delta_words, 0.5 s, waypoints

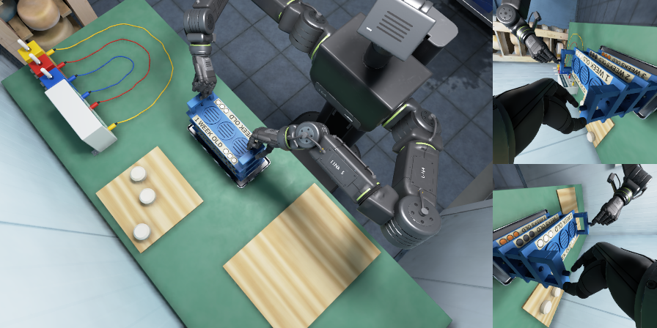R -138 890 477, -48 77 -42, 64 -1 -76, 14, tips 13 21 104, 13 56 106, 5 38 53, -8 35 47, -18 35 43. L 30 889 287, -48 76 -43, 66 -1 -75, 13, tips 13 -22 104, 13 -58 106, 5 -38 52, -9 -35 47, -18 -35 43. Base. Camera 1123, 1 96 27, 100 -1 0

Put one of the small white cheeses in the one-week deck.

R left 64 up 13 away 26 tipnear 1 cw 20 tipright 6 open 33t500477500i500524500m500498509r500499506l500499504 L right 52 up 11 near 104 open 17t500512500i500489500m500500509r500501506l500502503 B500500500
